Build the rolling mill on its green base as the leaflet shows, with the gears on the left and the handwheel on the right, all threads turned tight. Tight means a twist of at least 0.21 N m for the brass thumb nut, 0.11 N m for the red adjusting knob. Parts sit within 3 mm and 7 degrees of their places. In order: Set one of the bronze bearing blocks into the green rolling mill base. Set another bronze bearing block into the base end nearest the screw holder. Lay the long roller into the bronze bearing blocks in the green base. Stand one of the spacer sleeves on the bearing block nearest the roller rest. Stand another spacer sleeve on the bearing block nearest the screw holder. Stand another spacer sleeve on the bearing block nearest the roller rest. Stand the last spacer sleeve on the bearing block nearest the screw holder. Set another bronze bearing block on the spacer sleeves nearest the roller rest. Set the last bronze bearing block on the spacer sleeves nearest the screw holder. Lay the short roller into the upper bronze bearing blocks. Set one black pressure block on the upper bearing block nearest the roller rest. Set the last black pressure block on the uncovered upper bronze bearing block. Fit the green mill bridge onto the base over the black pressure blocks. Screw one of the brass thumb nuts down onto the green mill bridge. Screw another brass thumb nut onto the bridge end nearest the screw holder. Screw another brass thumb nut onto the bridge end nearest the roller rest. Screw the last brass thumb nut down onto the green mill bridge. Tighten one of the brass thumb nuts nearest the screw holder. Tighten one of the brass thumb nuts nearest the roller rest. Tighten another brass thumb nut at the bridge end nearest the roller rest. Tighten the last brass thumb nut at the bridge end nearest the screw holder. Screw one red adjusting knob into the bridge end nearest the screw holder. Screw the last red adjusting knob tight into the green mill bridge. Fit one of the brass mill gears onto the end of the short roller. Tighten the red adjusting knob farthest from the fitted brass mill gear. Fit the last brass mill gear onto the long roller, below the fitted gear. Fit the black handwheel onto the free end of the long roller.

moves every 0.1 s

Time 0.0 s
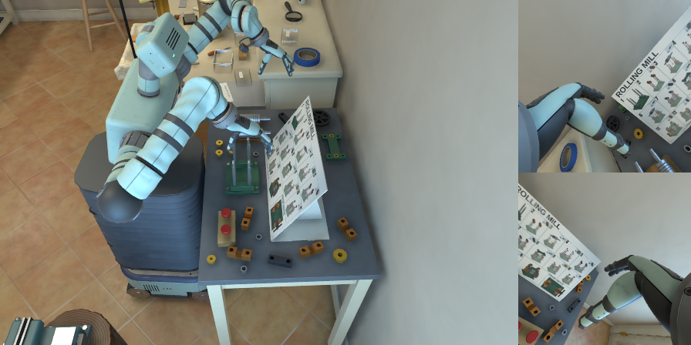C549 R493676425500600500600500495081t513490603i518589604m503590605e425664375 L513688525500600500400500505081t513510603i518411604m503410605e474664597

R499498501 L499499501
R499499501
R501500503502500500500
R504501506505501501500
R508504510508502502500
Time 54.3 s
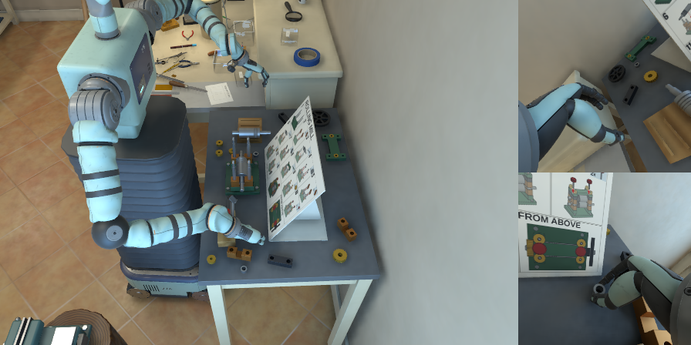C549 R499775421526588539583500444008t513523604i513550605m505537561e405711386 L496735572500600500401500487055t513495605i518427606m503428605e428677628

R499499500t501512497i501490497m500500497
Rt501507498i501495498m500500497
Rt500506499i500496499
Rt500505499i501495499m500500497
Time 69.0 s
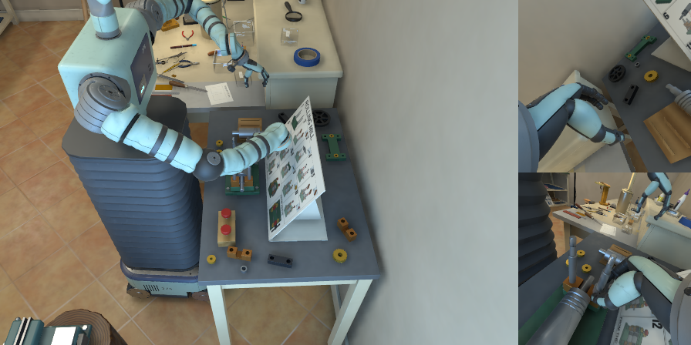C549 R490756499454589492496507600008t513524604i513552605m505538554e463698431 L496735573500600500401500487055t513495605i518427606m503428605e428677628

R499504499t500508498i501491497
R499502499t500504499i501494498
R499501499m500500501
R499500499
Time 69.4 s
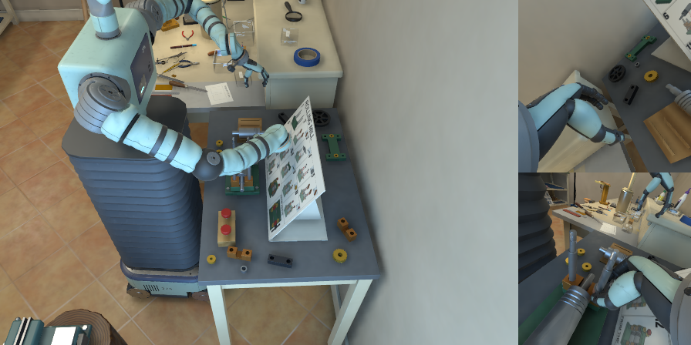C549 R490758499454589493496507600009t513523604i513551605m505538553e463698431 L496735573500600500401500487055t513495605i518427606m503428605e428677628

hold
hold
hold
hold
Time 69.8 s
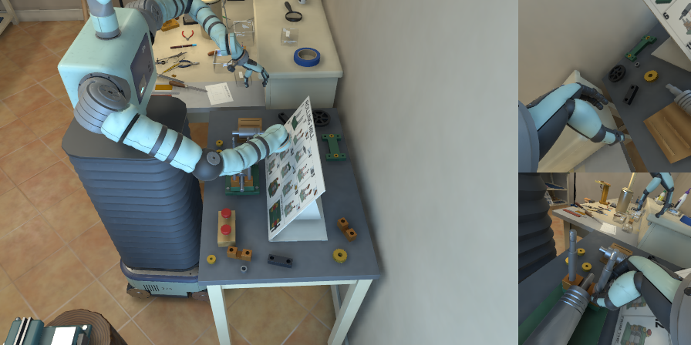C549 R490758499454589493496507600009t513523604i513551605m505538554e463698432 L496735573500600500401500487055t513495605i518427606m503428605e428677628

Rt501506499
Rt501508498i501493498
Rt500509498i501491498m500500499
Rt500510497i501490497
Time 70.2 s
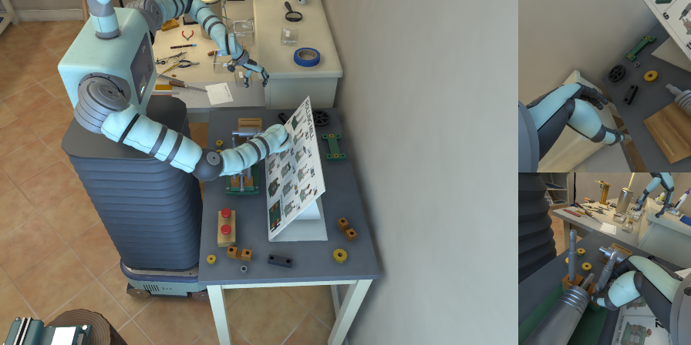C549 R490758499454589493496507600008t513524604i513551605m506538553e463698431 L496735573500600500401500487055t513495605i518427606m503428605e428677628

Rt500505499i501495499
Rt500499500i500500499m500500501
Ri500501500
Rt500498500i500502500
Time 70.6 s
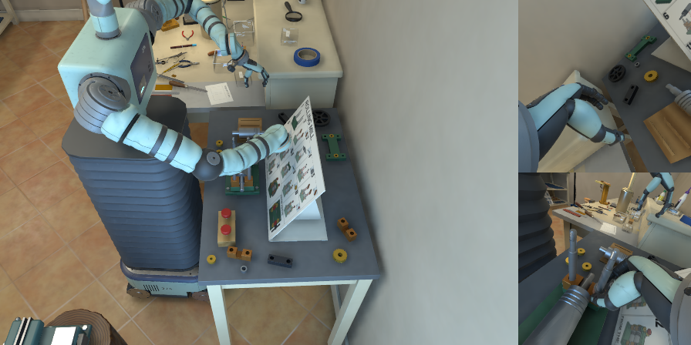C549 R490758499454589492496507600010t513523604i513552605m506538554e463698431 L496735573500600500401500487055t513495605i518427606m503428605e428677628

Rt500498500i500502500
Rt500497500i500503500
Ri500504500
hold
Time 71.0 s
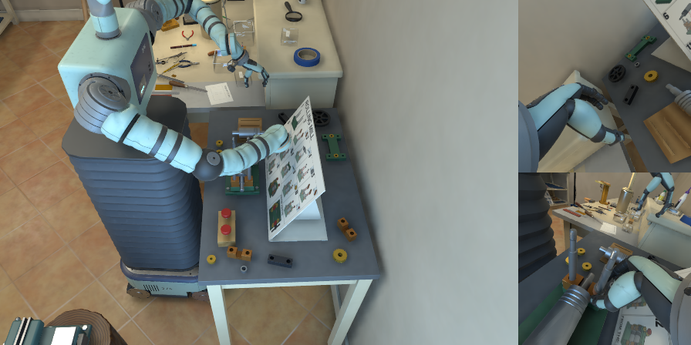C549 R490758499454589492496507600014t513520604i513556605m506538554e463698431 L496735573500600500401500487055t513495605i518427606m503428605e428677628

Ri500503500m500499503
R499489499t500496500i500506500m500499506
R499472499i500506500m500499506
R499456499t500496500m500500505
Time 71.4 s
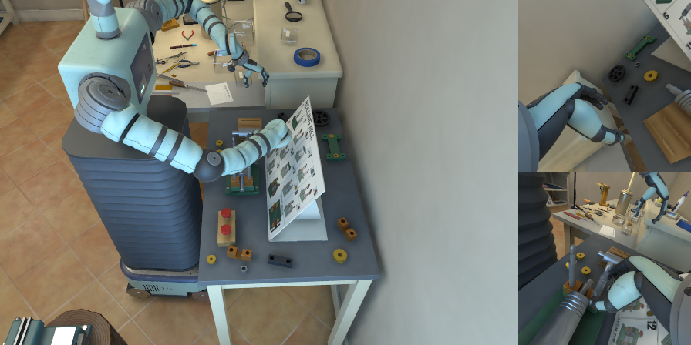C549 R491750499455589492496507600020t513517604i513562605m506536560e464696429 L496735573500600500401500487055t513495605i518427606m503428605e428677628

R499445499e513472483
R500446490500506498500
R502453475499516493500
R503467458498526489500
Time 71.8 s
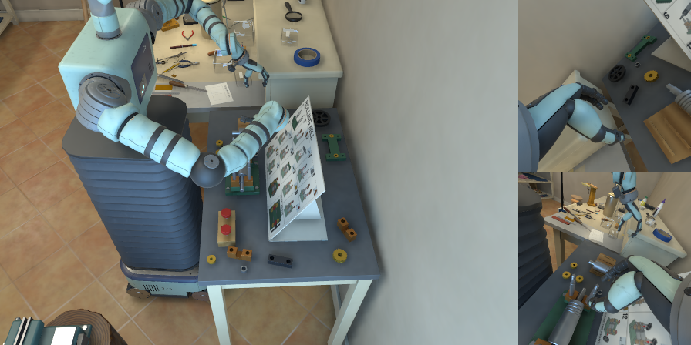C549 R492729492462592498514508599023t513515604i513563605m506537562e466685414 L496735573500600500401500487055t513495605i518427606m503428605e428677628

R503487444496535487500
R502501438496540488500
R501509439496539491500e454494447
R500515440498538494500
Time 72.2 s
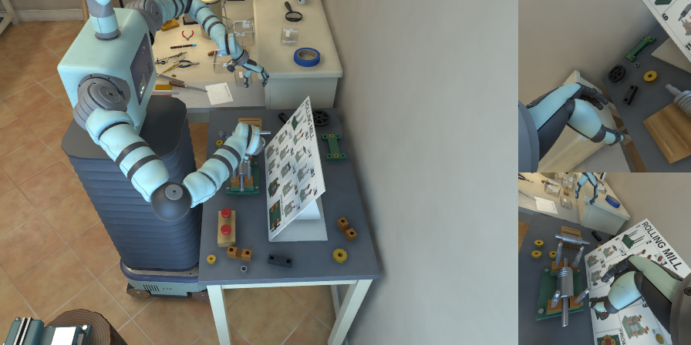C549 R494730466480597510568506573023t513515604i513564605m506537562e448679386 L496735572500600500401500487055t513495605i518427606m503428605e428677629

R498519441501537497500
R496523442504535500500
R495525443507535500500
R493526442508535499500
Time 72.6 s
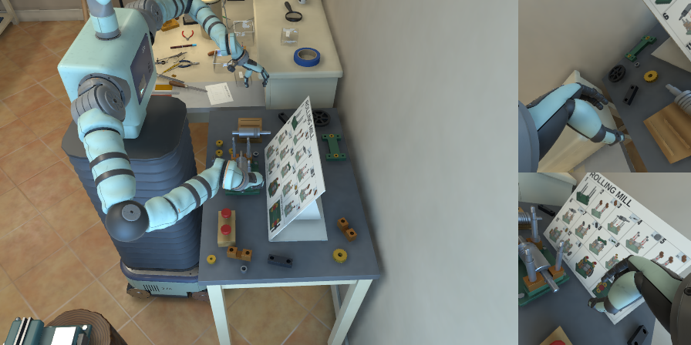C549 R492741440491596526596502527023t513515604i513564605m506537562e426680373 L496735573500600500401500487055t513495605i518427606m503428605e428677629

R491527442509536499500
R491526443509537499500
R491524443508539498500
R492524444506540497500
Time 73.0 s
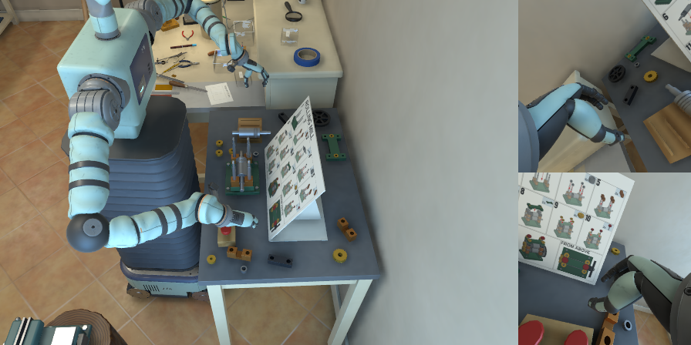C549 R489752415512591539596500470023t513515604i513564605m506537562e404685369 L496735572500600500401500487055t513495605i518427606m503428605e428677628

R492524445505541497500
R493524450504538498500
R494523459502531498500
R495522471501523499500
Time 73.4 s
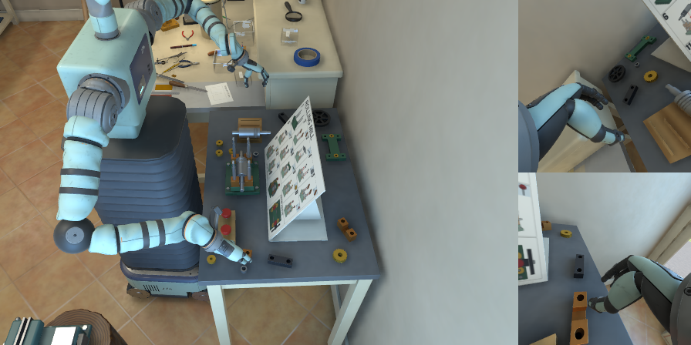C549 R488761397532589534572500431023t513515604i513564605m506537562e389700377 L496735572500600500401500487055t513495605i518427606m503428605e428677628

R497520484500514500500
R498514493500507500500
R499507498
R500502500
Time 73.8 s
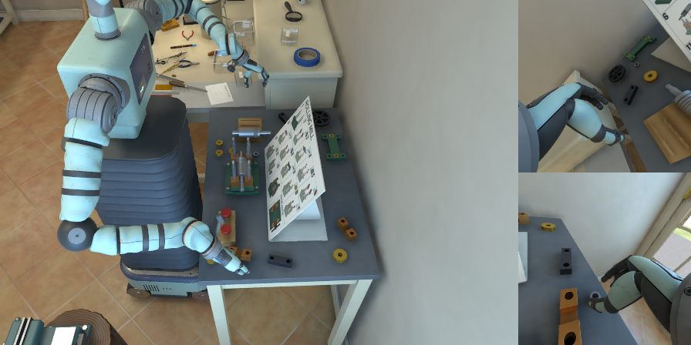C549 R487768392537588530562501422023t513515604i513564605m506537562e387706381 L496735572500600500401500487055t513495605i518427606m503428605e428677628

hold
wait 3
R499499501
hold
hold
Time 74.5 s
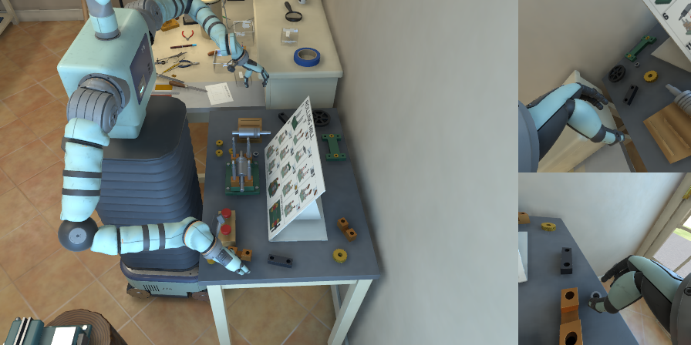C549 R487768392537588529562501422023t513515604i513564605m506537562e387706382 L496735572500600500401500487055t513495605i518427606m503428605e428677628

R500498501
hold
hold
R499509500
